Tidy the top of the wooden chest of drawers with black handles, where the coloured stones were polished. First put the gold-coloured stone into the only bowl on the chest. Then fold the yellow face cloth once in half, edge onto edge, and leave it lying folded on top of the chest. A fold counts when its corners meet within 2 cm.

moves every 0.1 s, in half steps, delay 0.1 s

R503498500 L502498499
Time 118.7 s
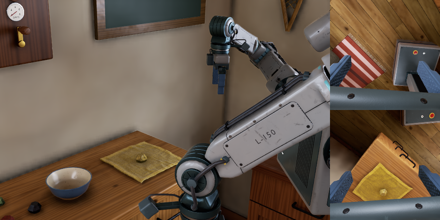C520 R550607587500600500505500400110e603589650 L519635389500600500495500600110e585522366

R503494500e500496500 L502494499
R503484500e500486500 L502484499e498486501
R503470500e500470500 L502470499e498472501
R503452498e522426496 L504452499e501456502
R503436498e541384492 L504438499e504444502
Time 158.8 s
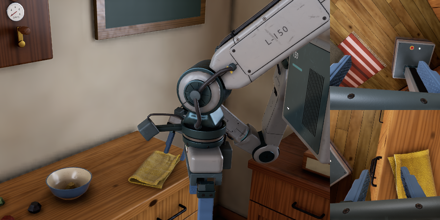C520 R511654546468592477412480544051e595660582 L519600389500600500495500600110e585487366

hold
R488514501500498497496
R472530503500496493500
R455550503500494487500
R444562504501492484500
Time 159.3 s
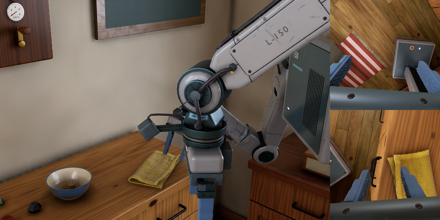C520 R509657546470593477411482543047e593661579 L519600389500600500495500600110e585487366

R436572505502492483496
R436574505502490483500
R444570504504492485496
R455562503504492485500
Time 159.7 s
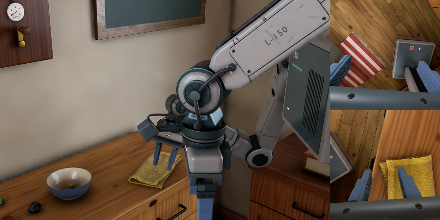C520 R498668547480595476408491538039e586662573 L519600389500600500495500600110e585487366

R470554503505496486496
R484548502505496486500
R494542502506498488496
R498538501506498491500
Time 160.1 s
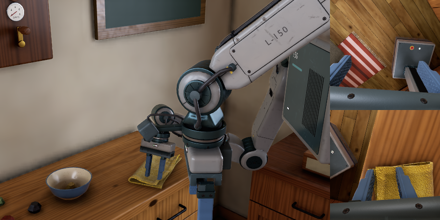C520 R493678547490597478406498535031e581662568 L519600389500600500495500600110e585487366

R501526502505498494495
hold
hold
hold
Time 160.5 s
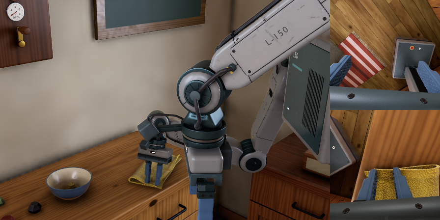C520 R493682547493598481406500534026e581662566 L519600389500600500495500600110e585487366

hold
hold
hold
R501500502
R500500503
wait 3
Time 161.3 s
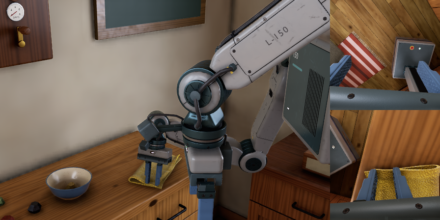C520 R493682548493598481406500535026e581662566 L519600389500600500495500600110e585487366

R501498502500500500496
hold
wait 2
R503500500500500500496
hold
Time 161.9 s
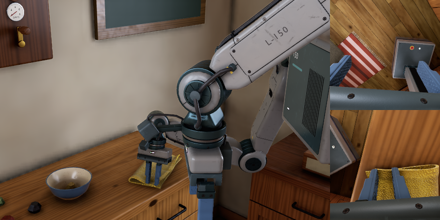C520 R493682548493598481406500535018e580662566 L519600389500600500495500600110e585487366

R503500500500500500496
hold
R501498502500500500496
hold
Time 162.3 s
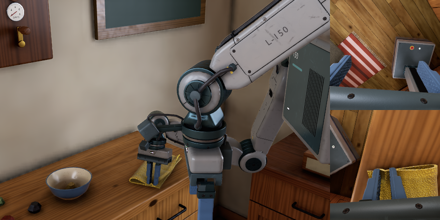C520 R493682548493598481406500535010e581662566 L519600389500600500495500600110e585487366

R501498502500500500497
hold
R503498500500500500497
hold
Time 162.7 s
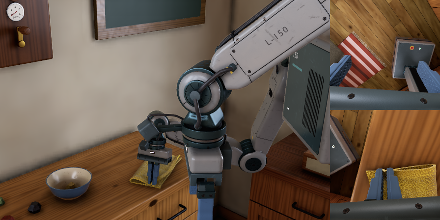C520 R493682548493598481406500534003e581662566 L519600389500600500495500600110e585487366

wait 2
R507494502
R512490503498500501517
R512488503
hold
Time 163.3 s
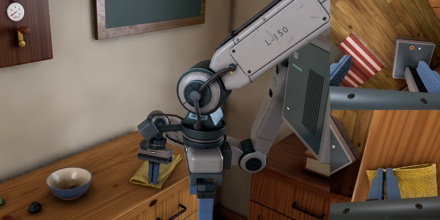C520 R494681548493598481406500535003e581662567 L519600389500600500495500600110e585487366

hold
hold
hold
hold
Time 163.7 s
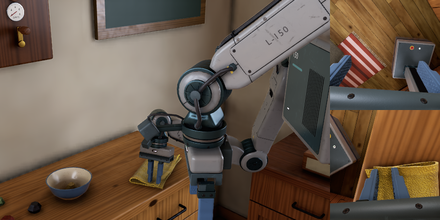C520 R494681548493598480406500534020e582662567 L519600389500600500495500600110e585487366

hold
R509478498499504506500
R516456495497506512540
R530430493495510524540
R542414493493512530540
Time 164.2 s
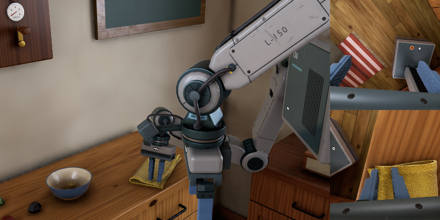C520 R497674547484597479408493538037e584662569 L519600389500600500495500600110e585487366

R561402495493512530540
R573398498493510525540
R572406499496506518540
R562424499497504512540
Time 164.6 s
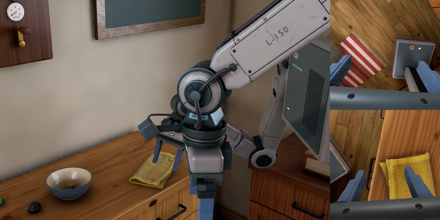C520 R507659547470593478412482543096e593662577 L519600389500600500495500600110e585487366

R540452500498502507524
hold
hold
hold
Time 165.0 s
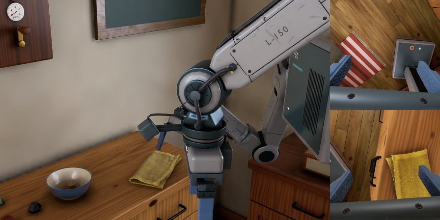C520 R511655547468592477412480544110e595660582 L519600389500600500495500600110e585487366

hold
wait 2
R484518502499498496496
R467538502499494488500
R445562503499490481500
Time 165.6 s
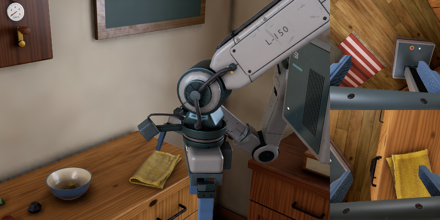C520 R508658547472593476411484543110e594661581 L519600389500600500495500600110e585487366

R432576503499488476500
R431584504499488476500
R437582502499490476496
R452574503500492483500
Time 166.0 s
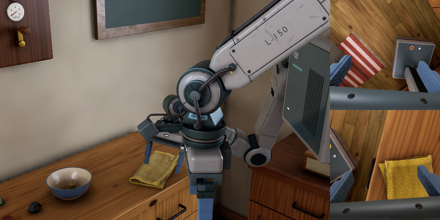C520 R498670547485595474407495537102e585661574 L518600389500600500495500600110e585487366

R470562503500494490496
R487554502501496494500
R496546501500498497496
R500532500
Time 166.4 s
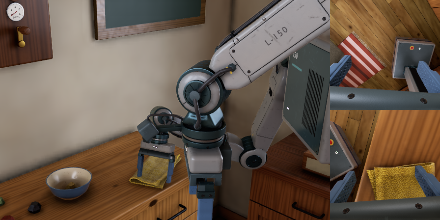C520 R494680547491596474406500535094e582661570 L519600389500600500495500600110e585487366

R501516502500500500496
hold
R501500502501500502496
hold
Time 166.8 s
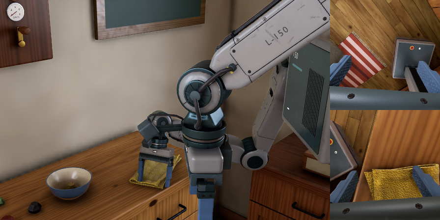C520 R494682547491596474406500535086e583662570 L519600389500600500495500600110e585487366

R501498502500500500496
hold
R501498502498500501496
hold
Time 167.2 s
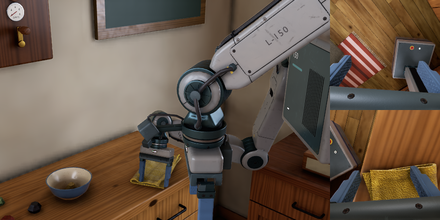C520 R494682547491596474406500535078e583662570 L519600389500600500495500600110e585487366

R503498500500500500496
hold
R503498500500500500496
hold
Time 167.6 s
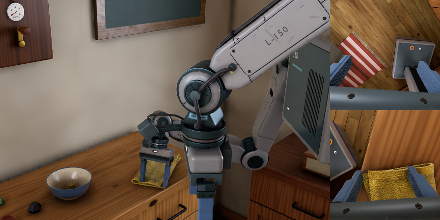C520 R494682547491596474406500534070e583662570 L519600389500600500495500600110e585487366

R501498502500500500496
hold
R501498502500500500496
hold
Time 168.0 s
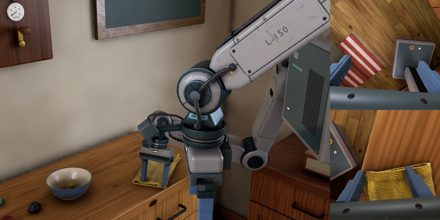C520 R494682547490596474406500534062e583662570 L519600389500600500495500600110e585487366

R502498499500500500496
hold
R503498500500500500496
hold
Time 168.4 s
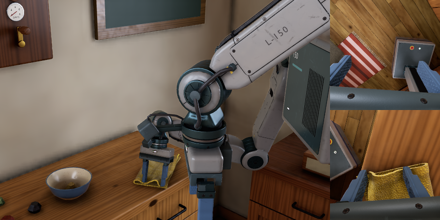C520 R494682547490596474406500534054e583662570 L519600389500600500495500600110e585487366

R501498502500500500496
hold
R501498502500500500496
hold
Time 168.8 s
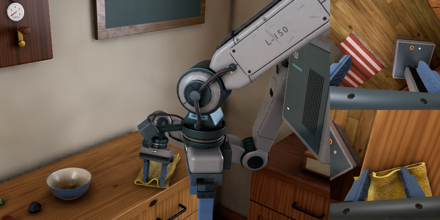C520 R494682547490596474406500534046e583662570 L519600389500600500495500600110e585487366

R503498500500500500496
hold
R503498500500500500496
hold
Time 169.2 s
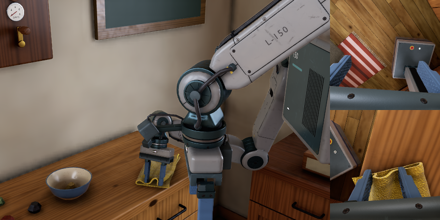C520 R494682547490596475406500534038e583662570 L519600389500600500495500600110e585487366

R501498502498500501496
hold
R501498502500500500496
hold
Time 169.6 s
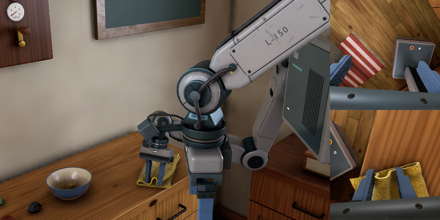C520 R494682547490596474406500534030e583662570 L519600389500600500495500600110e585487366

R503498500500500500496
hold
R503498500500500500496
hold
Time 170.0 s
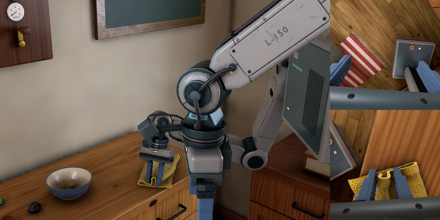C520 R494682547490596474406500534022e583662570 L519600389500600500495500600110e585487366

R501498502500500500496
hold
R500498500500500500496
hold
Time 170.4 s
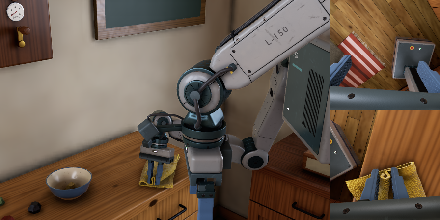C520 R494682547490596474406500534015e583662570 L519600389500600500495500600110e585487366

R503498500500500500496
hold
R503498500500500500497
hold
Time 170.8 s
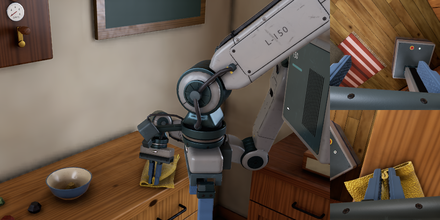C520 R494682547490596474406500534007e583662570 L519600389500600500495500600110e585487366

R501498502500500500497
hold
hold
hold
R498484507500502503500
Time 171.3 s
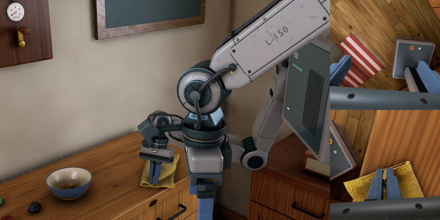C520 R494682547490596475406500534005e583662570 L519600389500600500495500600110e585487366

R494468515501502504506
R494450522502502506500
R500440527503502508500
R506442525502502509500
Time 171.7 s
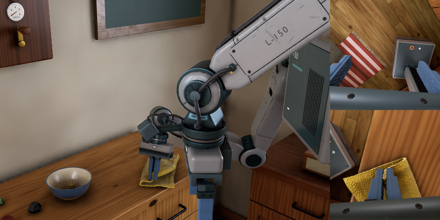C520 R493676550487596475407497535005e582660574 L519600389500600500495500600110e585487366

R509450523503502508500
R508466514
hold
hold
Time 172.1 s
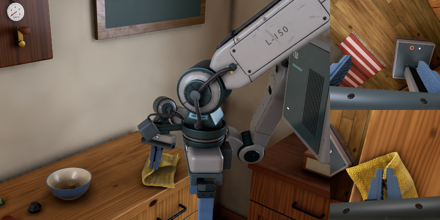C520 R494669553484596477407493536005e582659578 L519600389500600500495500600110e585487366

hold
hold
R501498502
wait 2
R515512494499492498500
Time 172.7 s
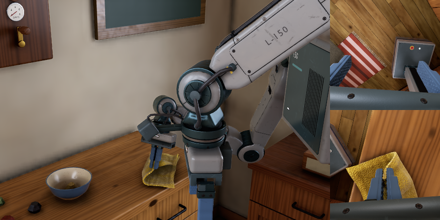C520 R494669553484596477407493536005e581659578 L519600389500600500495500600110e585487366

R528526487498484497500
R537540480497476492500
R536544478497474492500
R531546477498474491500
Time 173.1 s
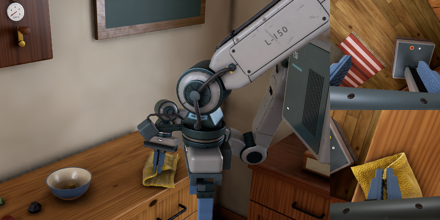C520 R499675550490596474403497525005e585660576 L519600389500600500495500600110e585487366

R524544482500478493512
R515530486499484496500
hold
hold
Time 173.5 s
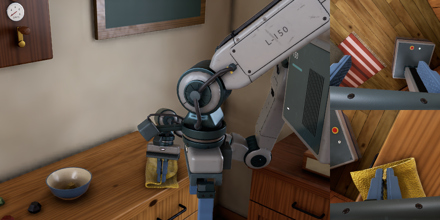C520 R501680548495596473401500517011e587662573 L519600389500600500495500600110e585487366

hold
hold
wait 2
R512494499500500500525
R522488499
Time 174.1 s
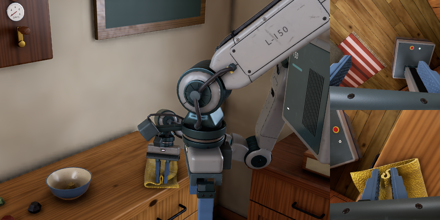C520 R501680547495596473401500516017e587662573 L519600389500600500495500600110e585487366

R532478499498502501500
R533470501497502502500
R528458501495502506500
R521450505493502508500
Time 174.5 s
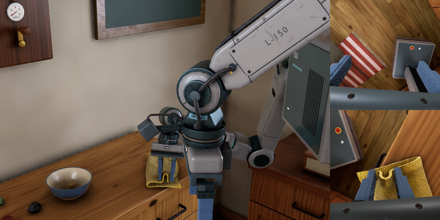C520 R506676547493596471402498517042e590662576 L519600389500600500495500600110e585487366

R497444510492502509500
R473442517493502508500
R457446519493502508500
R456454518
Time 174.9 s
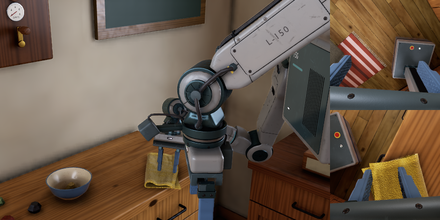C520 R503668549489594468402495518042e587659583 L519600389500600500495500600110e585487366

R470470513
R485482506500500503500
hold
hold
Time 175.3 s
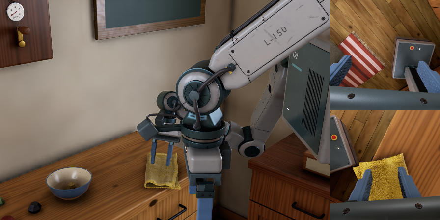C520 R499664551488594468402494519042e583657585 L519600389500600500495500600110e585487366

hold
R501498502
R498508504499496498500
R495526506499486496500
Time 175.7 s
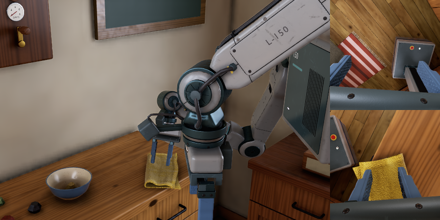C520 R499665551488594467402494518042e583657585 L519600389500600500495500600110e585487366

R491546512500478493500
R490562513498470491500
R491566514498470491500
R491562512500474493500
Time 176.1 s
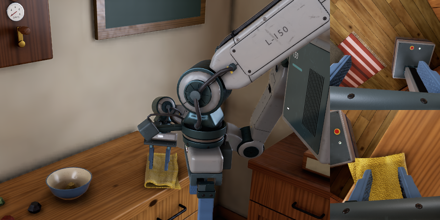C520 R497673552497594466400498505042e582657583 L519600389500600500495500600110e585487366

R496552508
R499542506
R494530505500500500500
R483518508500508500500
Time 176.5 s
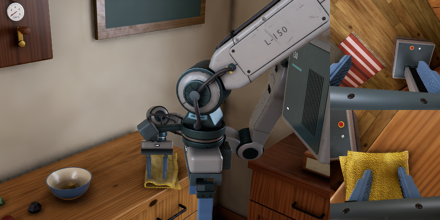C520 R496681554501594466400500498042e582658581 L519600389500600500495500600110e585487366

R472508509500516500500
R466502511500520500500
R470500510500518500500
hold
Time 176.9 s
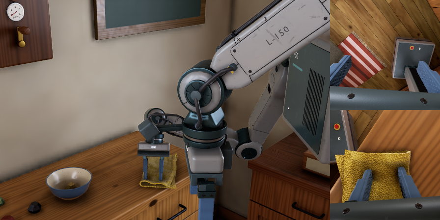C520 R492682555498594466400500507042e579657581 L519600389500600500495500600110e585487366

hold
hold
hold
R484500509500510500500
R468500517500520500500
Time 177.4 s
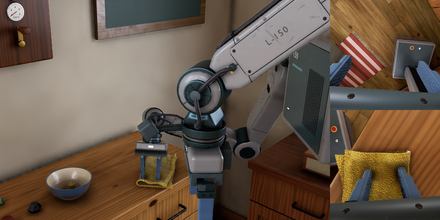C520 R491682555497594466400500509042e578657581 L519600389500600500495500600110e585487366

R452500523500528500500
R447500527501532502500
R447500529501532502500
R448500531501532502500
